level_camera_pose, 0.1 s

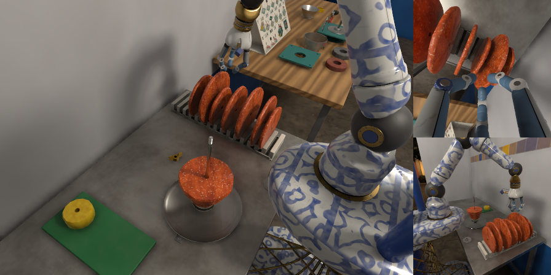R 118 492 846, -12 99 8, -81 -14 56, 23, tips 0 -20 147, 17 10 147, -16 10 146. Base. Camera 767, 5 71 70, 100 -7 0
R530623461488599508419486556023t500500500i500500500m500500500 B500500500

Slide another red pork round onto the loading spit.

R526626463486599510418483554026i502501501m499501501
